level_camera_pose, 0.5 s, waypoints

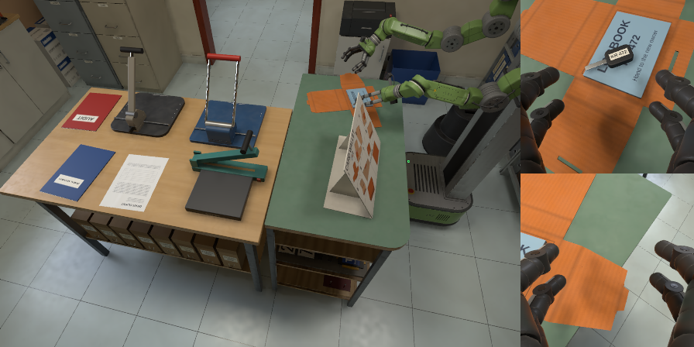R 436 984 1485, -71 67 -22, -39 -11 92, 92, tips 18 -54 147, 18 54 147, -18 54 147, -18 -54 147. L 495 991 1198, -45 68 58, 86 17 47, 92, tips 18 54 147, 18 -54 147, -18 -54 147, -18 54 147. Base. Camera 1075, -5 79 61, 100 6 0
R609746621429567478461489592092t500500500i500500500m500500500r500500500 L624748549455568558586517547092t500500500i500500500m500500500r500500500 B500500500

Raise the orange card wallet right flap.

R589748611428568486465483592092i500501500 L624748549453568557586518548093
